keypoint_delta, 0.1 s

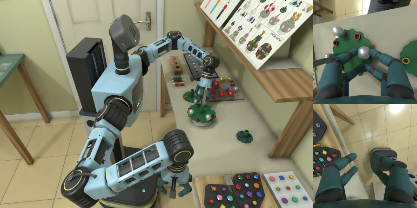R 55 662 339, -1 100 0, -99 0 16, 36, tips 19 -26 131, 19 26 131, -19 26 131, -19 -26 131. L 238 742 879, -23 88 -42, -12 40 91, 22, tips 19 17 129, 19 -21 131, -19 -5 126, -19 5 126. Base. Camera 1601, 0 65 76, 100 0 0

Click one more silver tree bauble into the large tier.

R500500500505499499496499500t500500500i500500500m500500500r500500500 L500494499504495487501507515t499474487i500543473m500524483r500477484 B500500500
